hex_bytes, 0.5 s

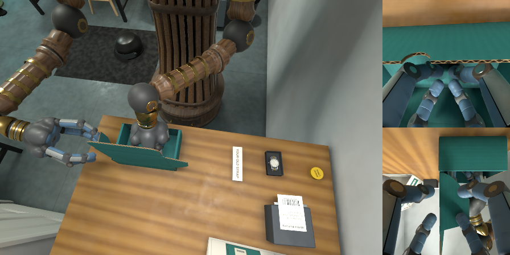R -341 580 177, 87 47 -13, 43 -62 65, 62, tips 0 -41 179, 40 0 179, 0 40 179, -40 0 179. L -174 706 196, -10 96 -27, 82 23 53, 19, tips 0 19 178, 20 0 179, 0 -20 179, -20 0 179. Base. Camera 1531, -3 92 39, 100 4 0

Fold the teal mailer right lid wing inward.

73E8C2A147E181E7EDAB78008008008008008008008008008008008007FD8047FF800800800D3F800800800800800800800800800800800800800800800
